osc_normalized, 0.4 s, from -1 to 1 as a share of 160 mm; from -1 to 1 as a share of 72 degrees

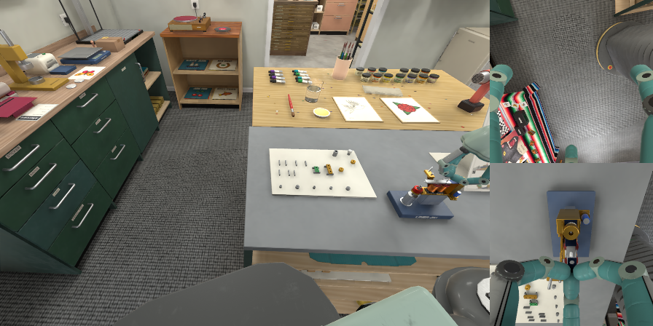R 280 -657 146, 5 13 -99, -64 76 7, 2, tips 0 -10 133, 9 7 133, -5 3 131. L 336 442 398, 0 0 -100, 0 -100 0, 142, tips 0 82 147, 71 -41 147, -71 -41 147. Base. Head -18 45. Camera 100 -27 565, 67 -22 -71, -31 -95 0

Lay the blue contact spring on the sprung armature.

[0.009, 0.012, -0.057, -0.026, 0.007, 0.021, 1.00, 0.000, 0.000, 0.000, 0.000, 0.000, 0.000, 0.000, 0.000, 0.000, 0.000, 0.000, 0.000, 0.000, 0.000, 0.000, -1.00, 0.000, 0.000, 0.000, 0.000, 0.000, 0.000, 0.000, 0.000, 0.000, 0.000, 0.000, 0.000, 0.000, 0.000]
